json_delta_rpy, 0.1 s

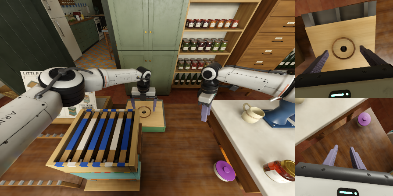R 476 -324 198, -19 -22 -96, -75 66 0, 45. L 570 22 147, 0 0 -100, -3 -100 0, 118. Base. Camera 152 0 651, 72 0 -69, 0 -100 0

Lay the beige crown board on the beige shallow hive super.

{"right": {"position": {"x": -0.7, "y": 0.0, "z": -0.3}, "rotation": {"roll": -0.5, "pitch": 0.7, "yaw": -3.8}}}
